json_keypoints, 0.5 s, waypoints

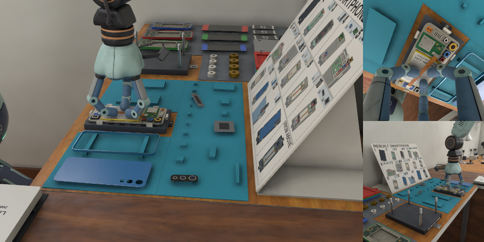R 354 -55 22, -2 0 -100, 2 -100 0, 18, tips 0 -17 132, 15 8 132, -15 9 132. Base. Camera 559 -768 399, -11 87 -47, 99 12 0
{"arm": {"points": [356.3, -55.0, 141.6, 353.6, -36.3, 21.6, 354.2, -74.4, 21.7], "thumb": [0.0, -17.2, 132.4], "index": [14.9, 8.2, 132.3], "middle": [-14.8, 8.5, 132.3]}, "base": [0.0, 0.0, 0.000]}

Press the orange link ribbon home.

{"arm": {"points": [356.3, -55.0, 147.8, 353.6, -36.2, 27.8, 354.2, -74.5, 27.9], "thumb": [0.0, -16.9, 132.5], "index": [15.0, 8.2, 132.3], "middle": [-14.9, 8.6, 132.2]}, "base": [0.1, 0.0, 0.000]}
